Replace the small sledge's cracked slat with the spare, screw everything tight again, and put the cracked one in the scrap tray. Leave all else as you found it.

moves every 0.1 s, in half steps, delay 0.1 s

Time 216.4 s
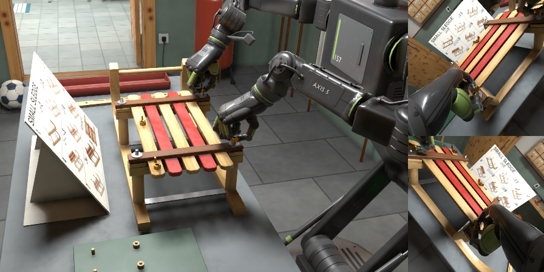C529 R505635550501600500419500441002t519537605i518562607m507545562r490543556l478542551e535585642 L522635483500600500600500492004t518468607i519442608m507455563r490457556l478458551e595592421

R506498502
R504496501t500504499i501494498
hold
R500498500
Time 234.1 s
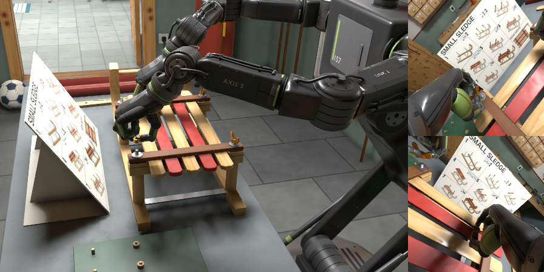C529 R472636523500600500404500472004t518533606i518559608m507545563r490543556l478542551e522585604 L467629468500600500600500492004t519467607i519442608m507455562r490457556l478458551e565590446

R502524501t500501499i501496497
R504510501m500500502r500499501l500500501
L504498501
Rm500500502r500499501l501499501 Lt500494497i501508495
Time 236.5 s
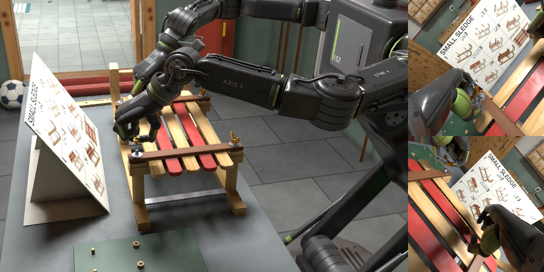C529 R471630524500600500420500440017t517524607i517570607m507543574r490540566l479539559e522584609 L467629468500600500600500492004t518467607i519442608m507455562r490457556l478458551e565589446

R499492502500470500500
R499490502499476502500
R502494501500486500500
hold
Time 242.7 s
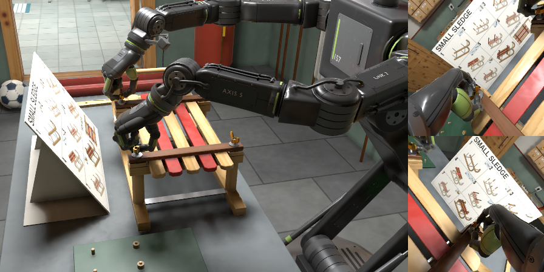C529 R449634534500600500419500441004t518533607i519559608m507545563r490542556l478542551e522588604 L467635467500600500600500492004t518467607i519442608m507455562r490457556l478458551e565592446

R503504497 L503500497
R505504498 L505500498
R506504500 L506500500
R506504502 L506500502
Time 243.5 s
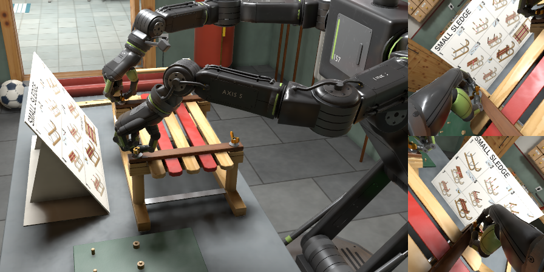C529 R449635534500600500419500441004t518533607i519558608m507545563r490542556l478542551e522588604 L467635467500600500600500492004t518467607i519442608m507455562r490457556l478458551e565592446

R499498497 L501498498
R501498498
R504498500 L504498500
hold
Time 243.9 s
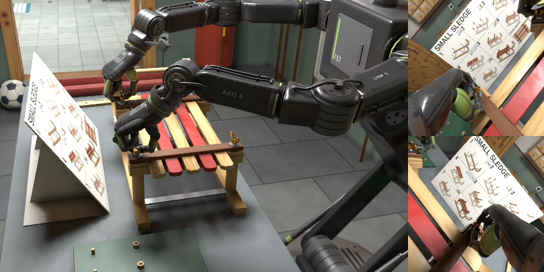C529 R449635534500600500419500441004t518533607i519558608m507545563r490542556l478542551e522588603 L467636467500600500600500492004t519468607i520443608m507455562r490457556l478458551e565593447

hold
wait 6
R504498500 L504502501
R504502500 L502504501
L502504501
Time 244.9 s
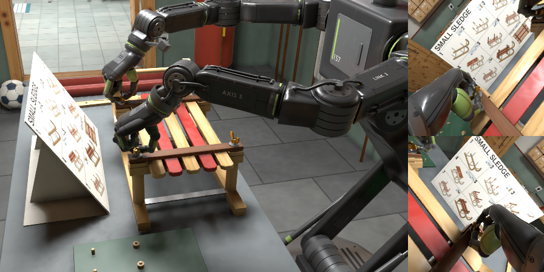C529 R449635534500600500419500441004t518533607i519558608m507545563r490542556l478542551e522589604 L467636467500600500600500492004t519468607i520443608m507455562r490457556l478458551e565593446

Lt500494497
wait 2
L502498501
hold
R504502500
hold
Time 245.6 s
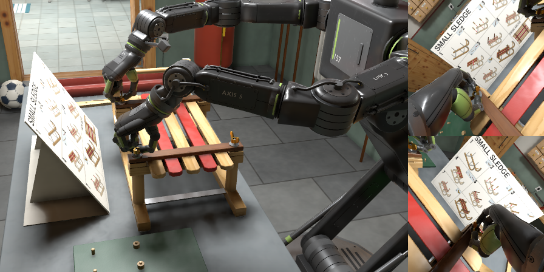C529 R449635534500600500419500441004t518533607i519558608m507545563r490542556l478542551e522589604 L467636467500600500600500492004t519468607i519443608m507455562r490457556l478458551e565593446

Rt501504498i501496498 Lt500496498i500505498
Rt500501500i500499500 Lt500499500i500501500
Rt500498500i500502500 Lt500502500i500498500
Rt500495501i499504500 Lt500504501i500496500
Rt500492500i499509500m500500502r500499501l500499501 Lt499508499i499491499m500500502r500501501l500501501
Rt499492499i498510499m500499506r500497503 Lt498510499i498489500m500501506r500501502l500500503
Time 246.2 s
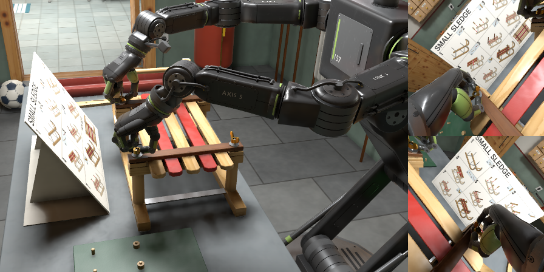C529 R450636534500600500419500441011t518528607i518563608m507545564r490542556l478542551e522589604 L467636467500600500600500492011t519473608i519438608m507455563r490457556l478458551e565593446

Rt499496499m500498507r500499506l501498505 Lt499505499m500501508r500502506l500501504
Rm500499507r500499505l501499503 Lt499500499m499501507r500501504l501503504
R502490501m500500505l501498504 L504490500t500498500m499500505r500501507l501502505
R502472501r500500502l500499504 L504476500m500500503
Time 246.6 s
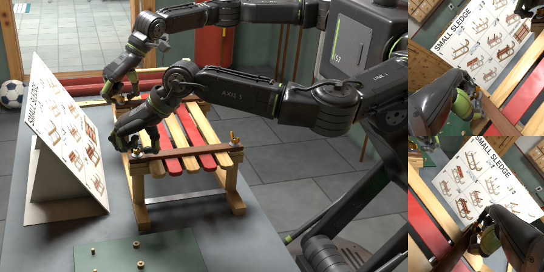C529 R450636534500600500419500441018t517524606i517570607m507543572r490540562l479540555e522589604 L467636467500600500600500492019t517477606i517430608m506457571r490459561l478461556e565593446

R504456501r500500502 L502462501m500500502r500501503
R504450501500504500500r500500502l500500503 L504454501500496500500r500500501l501500501
R504454500500512500500m500500501r500500502 L505454504500490500500m500500501r500500501
R504464500500520500500r500500502 L503464503500482500500
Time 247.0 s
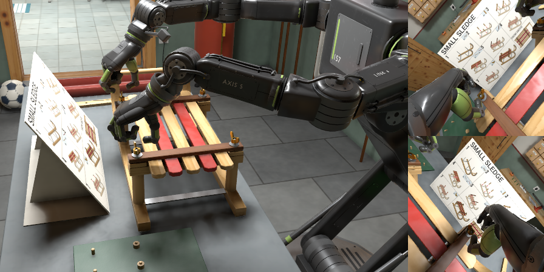C529 R450626534500600500417500444018t517524606i517570607m507543574r490540565l478539559e522584604 L467627467500600500600500495018t517476607i517430608m506457574r490460566l479461559e565588446

R504478500500526500500 L503478503500474500500
R504488500500530500500 L505488504500470500500
R504494500500530500500 L505492504500470500500
R504496500499528502500 L506496502498474499500
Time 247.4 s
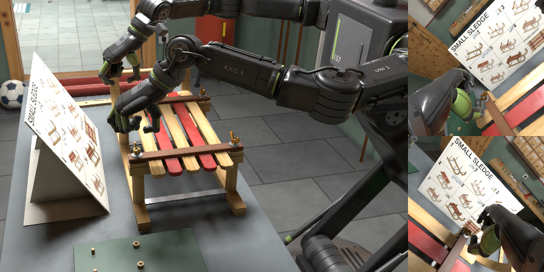C529 R450623534500600500408500461018t517524606i517570607m507543574r490540566l479539560e522582603 L467624468500600500599500514018t517476607i517430608m506457574r490460566l479461559e564586447

R504496501500522500500 L504498501498480499500
L503498503500490500500
R502498501502502501500
hold
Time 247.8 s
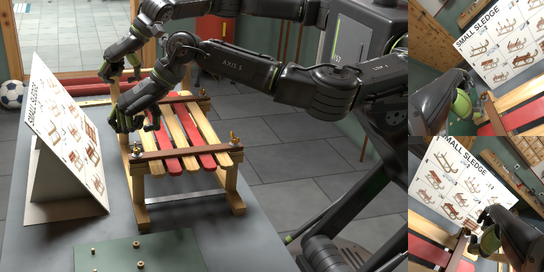C529 R450623534500600500404500473018t517524606i517570607m507543574r490540566l479539560e522581601 L468624468500600500597500526018t517476607i517430608m506457574r490460566l479461559e563586448

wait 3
R504498501
hold
R504500501
hold
hold
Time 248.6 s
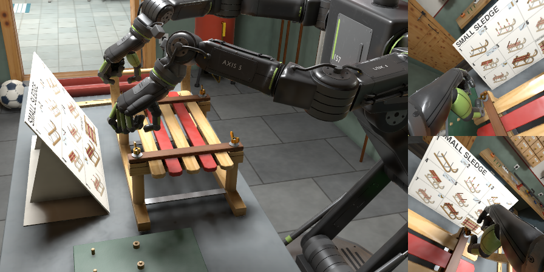C529 R450623534500600500404500473018t517524606i517570607m507543574r490540566l479539560e522581601 L468624468500600500597500526018t517476607i517430608m506457574r490460566l479461559e563586448

hold
Lt500501502i499498504
Lt500509511i497489513
Lt501521517i498475516
Lt501530513i499473510
Lt500526505i501480502
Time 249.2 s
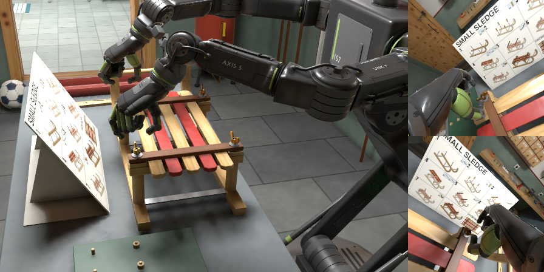C529 R450623534500600500404500473018t517524606i517570607m507543574r490540566l479539560e522581601 L468624468500600500597500526044t518492622i514409624m506457574r490460566l479461559e563586448

Lt498514500i501490499
Lt497505499
hold
Lt499501500
hold
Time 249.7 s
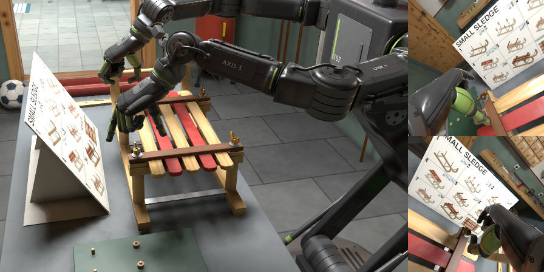C529 R450623534500600500404500473018t517524606i517570607m507543574r490540566l479539560e522581601 L468624468500600500597500526072t515512623i515394624m506457574r490460566l479461559e563586448

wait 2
Rt500499502i499502504
Rt501493511i498510513
Rt503480517i498523517
Rt499471514i499529511
Rt498474505i501519503
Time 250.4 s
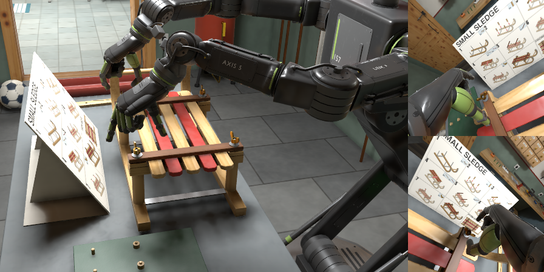C529 R450623534500600500404500473050t518504624i514596625m507543574r490540566l479539560e522581601 L468624468500600500597500526072t515512623i515394624m506457574r490460566l479461559e563586448

Ri501510498
Rt498493499
hold
hold
hold
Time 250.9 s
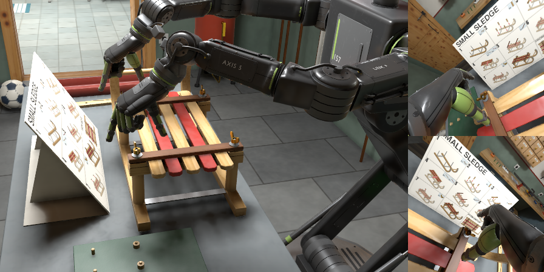C529 R450623534500600500404500473069t515488623i515602625m507543574r490540566l479539560e522581601 L468624468500600500597500526072t515512623i515394624m506457574r490460566l479461559e563586448

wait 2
R515494493500488500500t500513501i500492500e502492505 L503496499t500490502i500514502
R531494482500476500500t500517501i500489500e502498511 L503494499t500487502i500518502
R539494476500470500500t500515501i500489500e500506511 L506494502t500486501i500515501
R542496473498468499500t500513500i500489500e500508511 L506496502i500511500
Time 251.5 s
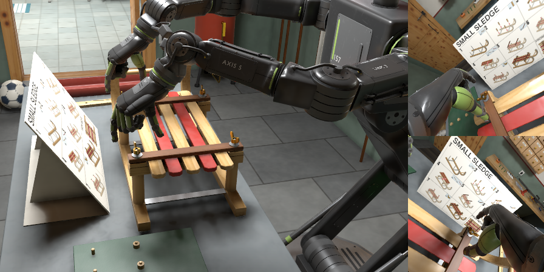C529 R454623531500600500408500461050t515502624i515592625m507543574r490540566l479539560e522580603 L468623468500600500597500525055t515503625i515410626m506457574r490460566l479461559e563586448

R542498473498466499500t500514500i500488500e502506511 L506500500i500511500
R544500474500464500500t500506500i500488500 L506500500t500497498i500510500
R544498474500466500500t500504500i500495500 L506498500t500491500i500504500e501496498
R545498472500466500500t500502500i500497500 L508496501t500489500i500503500e501494496
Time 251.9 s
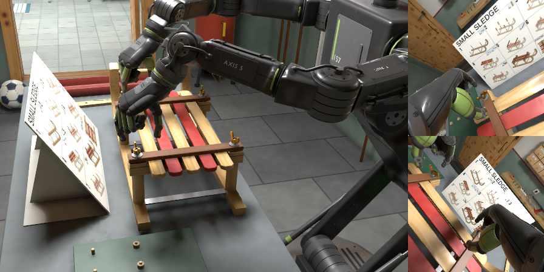C529 R464623525500600500421500439031t515514624i515578625m507543574r490540566l479539560e522581606 L469624468500600500597500526040t516494624i515422626m506457574r490460566l479461559e564586448

R543498471500464500500 L508500501t500498500i500504499e501500496
R543500471499464497500t500501500i500497500 L507504498t500488499i501517497m500500498r500500498l500500499
R545498472499466497500t501509499i501489499m500500498r500501498l500501498 L506498500t500497500i499500500m500499500r501500500l500500501
R544502474500466500500t500504500i500496500m499500500r500501500l500501500 L506498502t499497500i499495501m500500501r500500501l500500501
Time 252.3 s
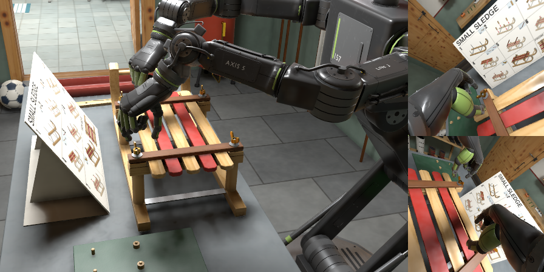C529 R474623518500600500443500418025t515518624i515573625m507543574r490540565l478539559e522583606 L470624468500600500597500526022t516482624i516432624m506457573r490460565l479461559e565585446

R539508476500470500500t500499500i500503500r500500501 L506498502r500500501
R533518481500476500500l501500501 L506498500
R519526488500486500500 L506498500
R508526497t500499500
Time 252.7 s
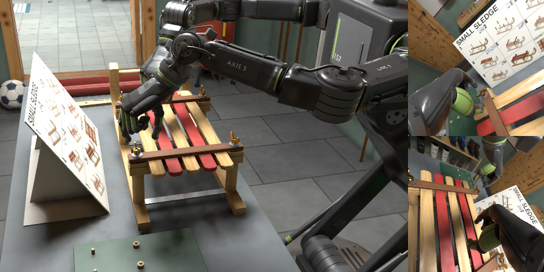C529 R481626514500600500458500409027t515517624i516575625m506543574r490540566l479540560e522585605 L470624468500600500597500526027t515483625i515424626m506457575r490460566l479461560e565585446

R502516501 L504498501
R501504503
hold
hold
hold
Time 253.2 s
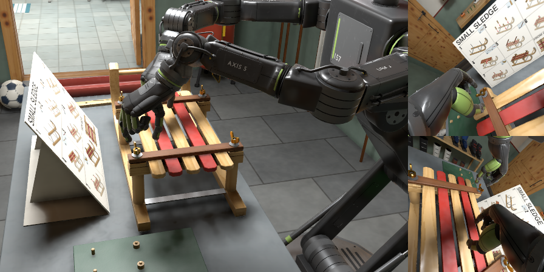C529 R481629514500600500459500409027t515517624i516576625m506543574r490540566l479539560e522588605 L471624468500600500597500525027t515483625i515424626m506457575r490460566l479461560e565585445

L502498501
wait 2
R503514503500498500500 L503508499499498502500
R502530505 L501518496
R502530505 L501526496
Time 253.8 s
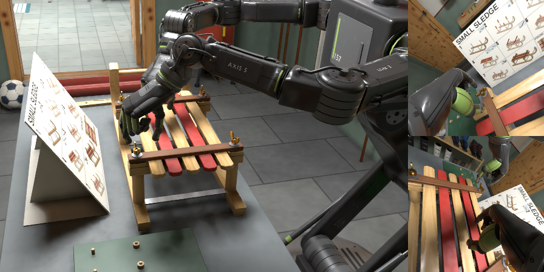C529 R481633514500600500460500409027t515517624i516576625m506543574r490540566l479539560e522590605 L471626468500600500596500526027t515483625i515424626m506457575r490460566l479461560e566587445

R504524501 L502528501
R502518501 L501518509
R503518503 L501504515
R503526503 L505498521
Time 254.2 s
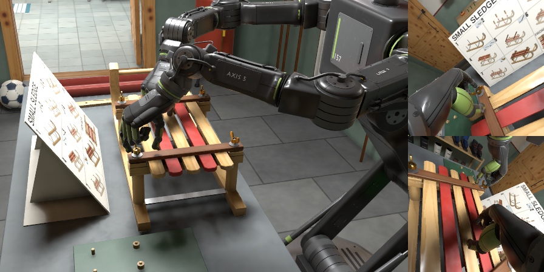C529 R481635514499600499459499409027t515517624i515575625m506543574r490540566l479539560e522591606 L470630469500600500596501526027t515483625i515424626m506457575r490460566l479461560e565589446

R503534503i499502500 L510500525
R503540503t500501500 L519500524
R503546503 L528500521
Rt501502501i500503501 L532502510e514498480
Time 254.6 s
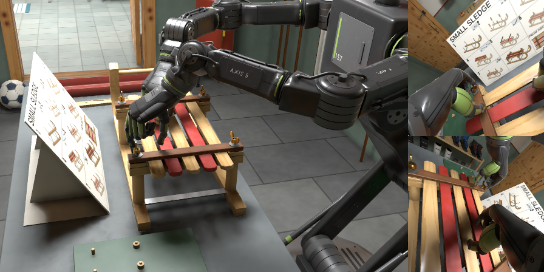C529 R481636514499600499459499409028t514516624i515574625m506543574r490540566l479539560e522592605 L475630474499600499596501527030t515483625i514419626m506457575r490460566l479461560e566589445

L532502495501500498500i501506500e518494475
Ri500504501 L526500478i501507499
Rt501503501 L517500468i501507499
Ri499504501 L500500461
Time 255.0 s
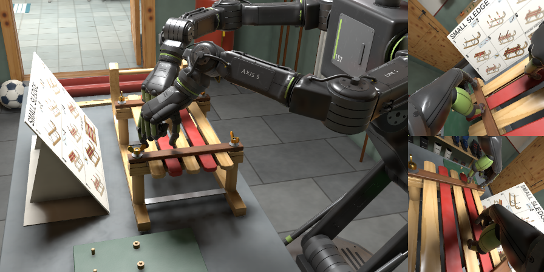C529 R481635514499600499459499409027t514517624i515575625m506543574r490540566l479539560e522592604 L480630471499600500597501526027t515483625i516426625m506457575r490460566l479461560e570589439

L487500461
Ri500505501 L476502467i499499500
Rt502502501 L467502475i498497500
Rt502502501 L461504490i498495501
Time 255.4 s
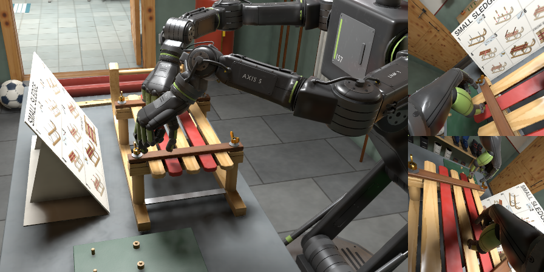C529 R481635514499600499459499409027t514517624i515575625m506543574r490540566l479539560e522592604 L477630465500600500597500526025t514483625i516430625m506457575r490460566l479461560e571589439

Ri500505501 L463504503i498494501
L469502520i499493501
Ri500506501 L480500531i500494500
L493500536i500495500
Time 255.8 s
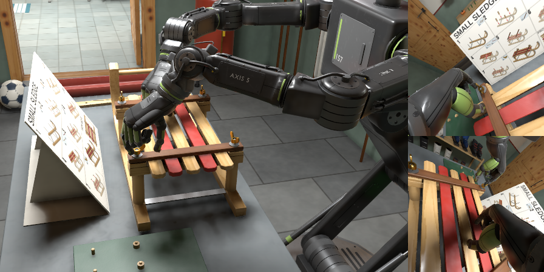C529 R481635514499600499459499409027t514517625i515574625m506543574r490540566l479539560e522592604 L471630466500600500596500527027t515483625i514425625m506457575r490460566l479461560e566589445

Ri500507501 L507500537
Rt503503500 L519500535i501499500
Rt502503500i499508501 L529502526i502502500
L532502512i502505500e517496477
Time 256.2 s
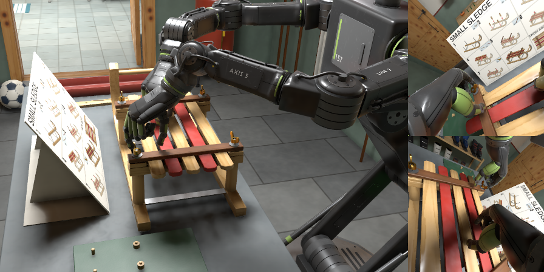C529 R481635514499600499459499409027t515517625i515574626m506543574r490540566l479539560e522592604 L473630473500600499596501527031t515483625i513417625m506457575r490460566l479461560e565589446

L533502498i502508500
Rt502503500i499509500 L527500480i501509500
L517502468i500509500
L502502460i500507500
